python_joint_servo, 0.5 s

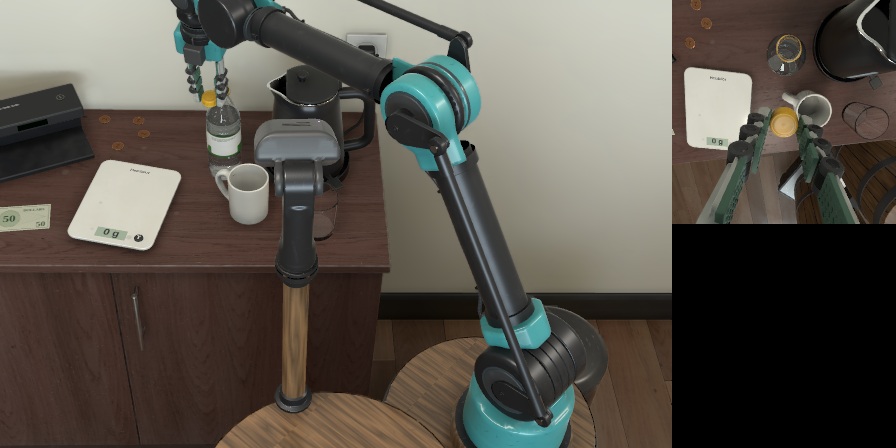R joints -88 34 97 -7 87 -116, 266 718 275, 12 5 -99, 42 -91 0, 30. Camera -731 -391 1516, 54 43 -73, 66 -75 4
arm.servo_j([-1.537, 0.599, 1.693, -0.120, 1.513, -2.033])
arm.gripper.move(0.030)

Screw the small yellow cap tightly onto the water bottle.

arm.servo_j([-1.466, 0.603, 1.695, -0.103, 1.413, -2.557])
arm.gripper.move(0.000)
